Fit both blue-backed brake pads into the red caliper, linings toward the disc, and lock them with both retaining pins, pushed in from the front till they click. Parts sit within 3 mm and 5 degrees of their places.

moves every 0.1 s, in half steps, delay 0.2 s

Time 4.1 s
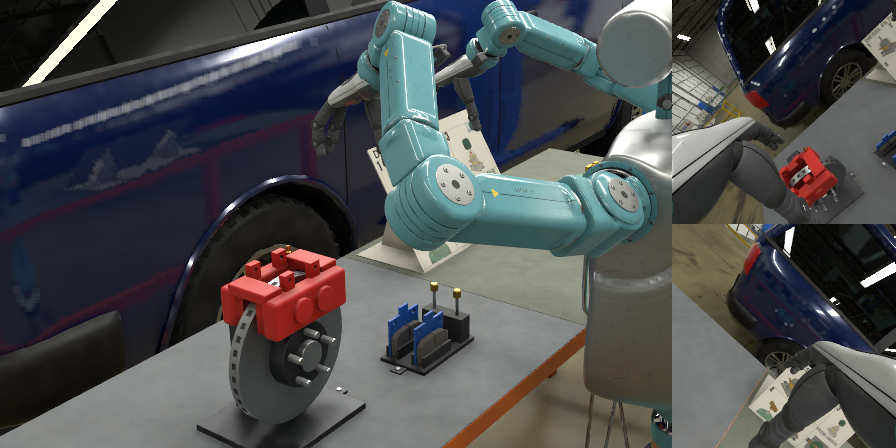C521 R550635723500600500422500563096t515488623i521606624m504606625e631616735 L503614609500600500577500437096t515512623i521394624m504394625e525607534

hold
R500496500 L500496500
R502484500e495502495 L502484500e494496508
R502468498e491496490 L503468497e490488510
R502456498e493482487 L502458498e492474510
R502448500e493472485 L502448498e494466512
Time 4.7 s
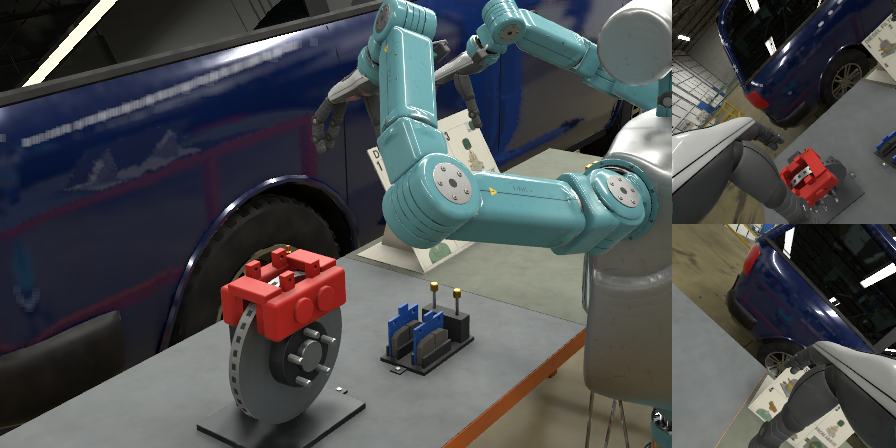C521 R550632723500600500422500563096t515488623i521606624m504606625e630616734 L503610609500600500577500437096t515512623i521394624m504394625e524606535

R500444500e490470484 L500444500500500502500e493464516
R500448500e493468485 L498448502e495464513
R500454500e497466488 L500454500e498464511
R500464500e500472490 L502464500e499470506
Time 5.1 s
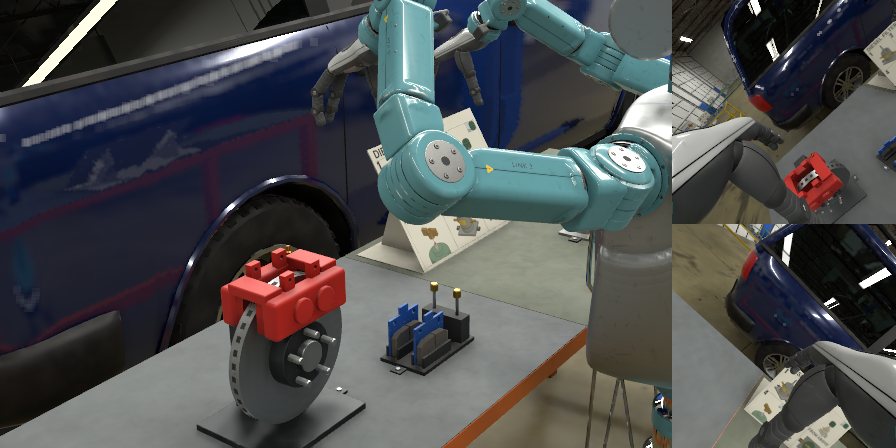C521 R551620723500600500422500563096t515488623i521606624m504606625e628609731 L503599609499600500577501437096t515512623i521394624m504394625e523598538

R500464500e500472490 L500464500e499468506
R498462500e500470490 L498462500e499466506
R498460500e497470488 L498458500e498466511
R500462500e497472488 L500462500e498468511
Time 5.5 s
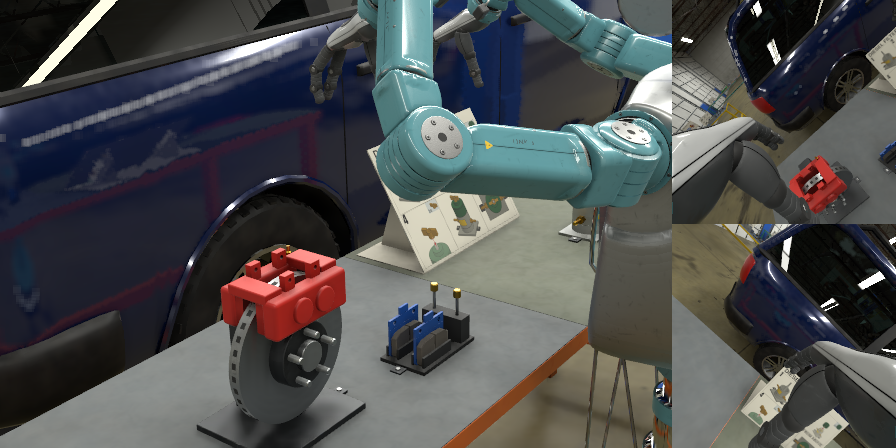C521 R550612723500600500422500563096t515488623i521606624m504606625e628603728 L503591609499600500577501437096t515512623i521394624m504394625e523591539

R498458502e495470489 L498460502e496468511
R498464500e493476487 L498462502500500498500e495472513
R498474500e495482489 L498472500e496476509
R498488500e496496491 L498488500e497492507
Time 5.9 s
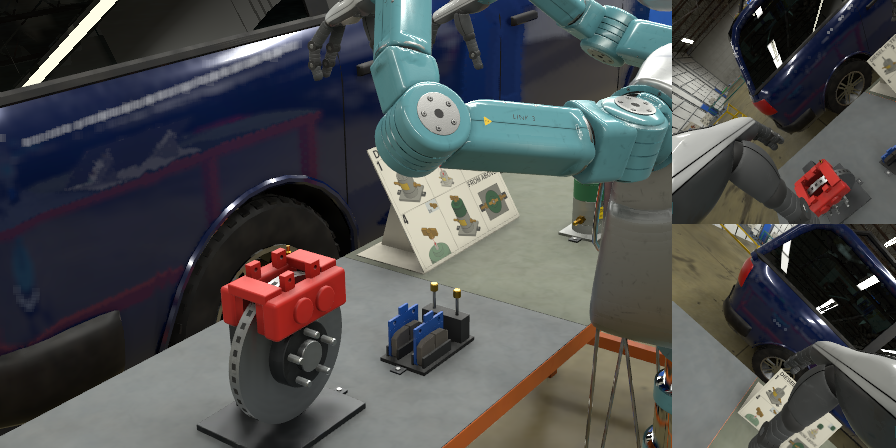C521 R550603723500600500422500563096t515488623i521606624m504606625e626597726 L503582609500600500577500437096t515512623i521394624m504394625e522585542

R500498500e495506495 Le495502507
hold
hold
hold
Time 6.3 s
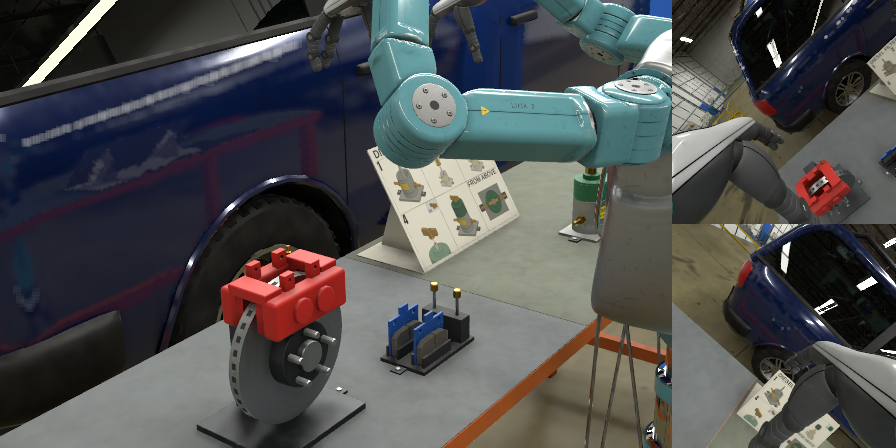C521 R550602723500600500422500563096t515488623i521606624m504606625e626597725 L503581609500600500577500437096t515512623i521394624m504394625e522584543

hold
B500503504
B500510515
B499520528
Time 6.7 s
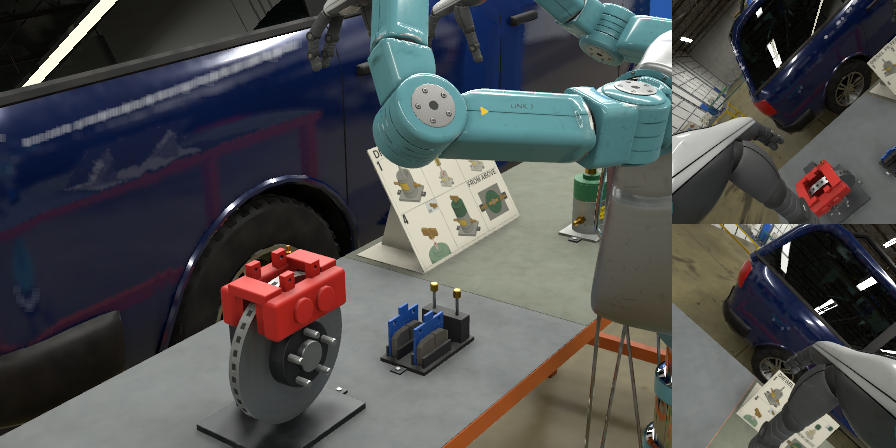C521 R550602723500600500422500563096t515488623i521606624m504606625e625597724 L503580608500600500578500437096t515512623i521394624m504394625e522584542

B499529541
B498536551
B497542560
B497547567
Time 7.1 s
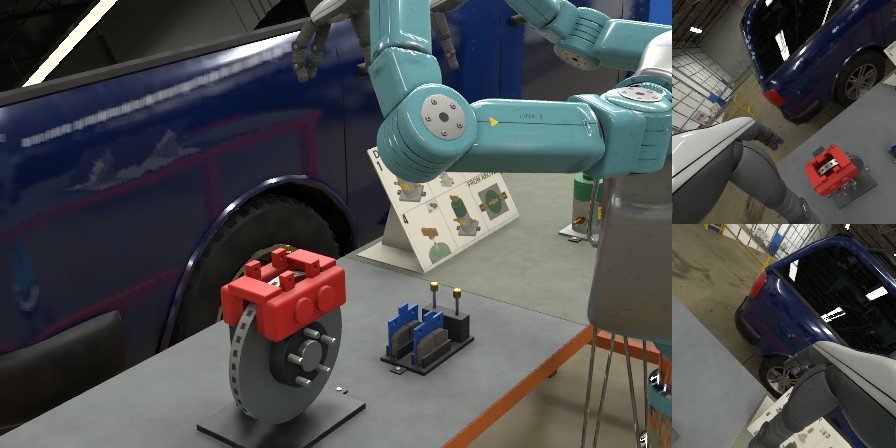C521 R534602706500600500417500555096t515488623i521606624m504606625e612597717 L498580588500600500583500445096t515512623i521394624m504394625e523584528

B497550572
B496551574
B496551574
B496549571
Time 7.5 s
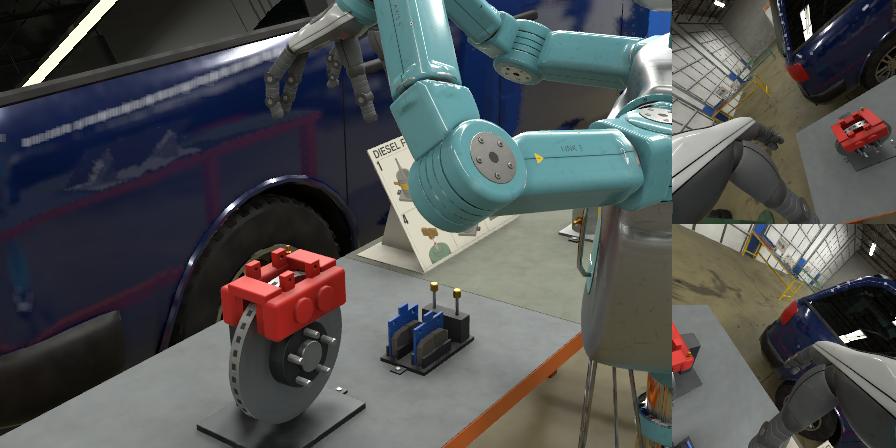C521 R500602658500600500406500534096t515488623i521606624m504606625e572596685 L493581535500600500594500466096t515512623i521394624m504394625e534584479

B497545565
B498539557
B498533547
B499525536
